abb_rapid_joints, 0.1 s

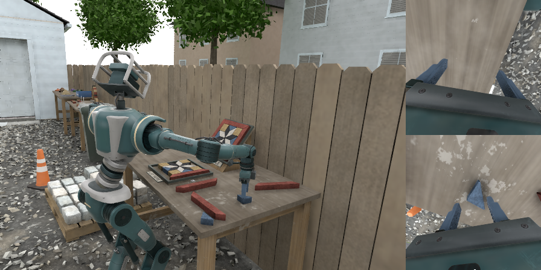R joints 106 90 -118 96 -91 78 -108, 365 -529 58, 0 0 -100, 91 41 0, 58. L joints 105 74 -111 120 -89 82 -63, 377 323 102, 0 -1 -100, -95 30 0, 110. Torso joints 377. Base. Camera -683 -1189 623, 72 65 -23, 68 -74 3
T_ROB_R: MoveAbsJ [106.2,89.8,-118.0,95.6,-91.3,78.1,-108.4], vmax, fine, tool0;
T_ROB_R: g_MoveTo 58.3;
T_ROB_L: MoveAbsJ [104.7,73.7,-110.9,119.6,-89.4,81.9,-62.6], vmax, fine, tool0;
T_ROB_L: g_MoveTo 109.8;
Set_torso [376.7];
Set_base [0.0,0.0,0.0];

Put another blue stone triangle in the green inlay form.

T_ROB_R: MoveAbsJ [104.6,89.0,-118.8,95.6,-91.3,75.7,-107.6], vmax, fine, tool0;
